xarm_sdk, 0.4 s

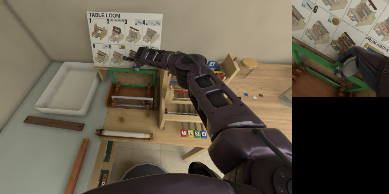R 698 -48 958, 7 25 -96, 97 -26 0, 22, tips 13 22 104, 20 56 105, 5 57 105, -8 34 56, -18 33 50. Base. Head -10 56. Camera 122 -14 1487, 55 -10 -83, -17 -99 0
arm.set_servo_cartesian([697.5, -48.3, 957.5, -180.0, -15.2, 75.0])
arm.set_gripper_position(233)
arm.move_thumb(12.7, 22.0, 104.4)
arm.move_index(19.8, 56.2, 104.9)
arm.move_middle(5.4, 57.1, 105.4)
arm.move_ring(-8.1, 33.8, 55.8)
arm.move_little(-18.2, 32.7, 49.9)
base.move(0.0, 0.0, 0.0)
head.move(-9.9, 55.9)

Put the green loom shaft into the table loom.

arm.set_servo_cartesian([697.8, -48.1, 957.8, -180.1, -15.2, 75.0])
arm.set_gripper_position(136)
arm.move_thumb(12.7, 27.0, 104.4)
arm.move_index(19.8, 52.2, 104.9)
arm.move_middle(5.4, 52.1, 105.4)
arm.move_little(-18.1, 32.7, 49.6)
base.move(-0.1, 0.2, 0.0)
